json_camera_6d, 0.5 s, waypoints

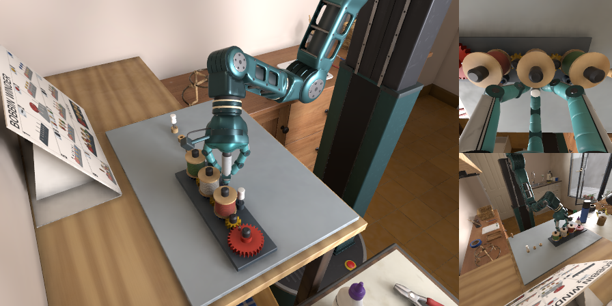R -8 44 768, -2 76 65, -1 -65 76, 20, tips 0 -18 152, 17 10 152, -15 9 152. Base. Camera 1537, 1 -75 -66
{"arm": {"position": [-0.008, 0.044, 0.768], "rotation": [-1.000, -0.006, -0.021, -0.012, -0.653, 0.758], "gripper": 0.020, "thumb": [0.000, -0.018, 0.152], "index": [0.017, 0.010, 0.152], "middle": [-0.015, 0.009, 0.152]}, "base": [0.000, 0.000, 0.000]}

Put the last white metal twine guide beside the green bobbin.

{"arm": {"position": [-0.008, 0.026, 0.754], "rotation": [-1.000, -0.006, -0.021, -0.012, -0.653, 0.758], "gripper": 0.027, "thumb": [0.000, -0.022, 0.153], "index": [0.019, 0.011, 0.152], "middle": [-0.019, 0.011, 0.153]}, "base": [0.000, 0.000, 0.000]}
